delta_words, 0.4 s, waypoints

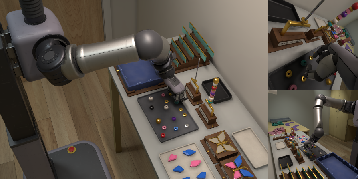R 170 1049 891, 0 100 0, 69 0 -72, 14, tips 14 21 91, 14 58 91, 5 36 62, -8 34 56. Base. Camera 1088, 0 75 67, 100 0 0

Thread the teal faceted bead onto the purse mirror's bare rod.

R down 36 cw 1 close 1t500500499i499500500m500500501r500501500 B500500500
